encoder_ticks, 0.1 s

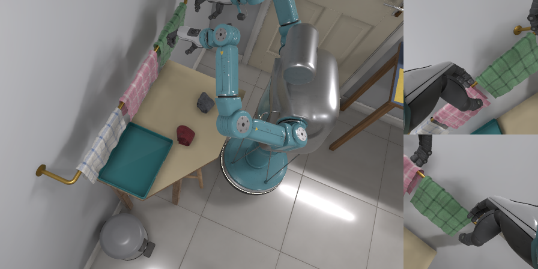R joints 154 38 -95 107 -97 91 -103, 493 -169 1301, 35 -4 -94, 92 -19 35, 44, tips 15 17 124, 21 76 125, 4 76 125. L joints 130 17 -69 81 71 -89 50, 557 30 1313, 29 -7 -95, -93 23 -30, 43, tips 15 -18 124, 21 -76 125, 4 -76 125. Torso joints 258. Base. Camera 464 761 2213, -3 -41 -91, -99 -14 10
3795,2486,965,3270,939,3088,873,44,15,17,124,21,76,125,4,76,125,3524,2241,1262,2968,2859,1031,2618,43,15,-18,124,21,-76,125,4,-76,125,258,0,0,2048

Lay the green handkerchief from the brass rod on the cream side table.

3793,2474,960,3213,931,3088,829,44,15,17,124,21,76,125,4,76,125,3529,2207,1260,2905,2844,1056,2587,43,15,-18,124,21,-76,125,4,-76,125,258,0,0,2048
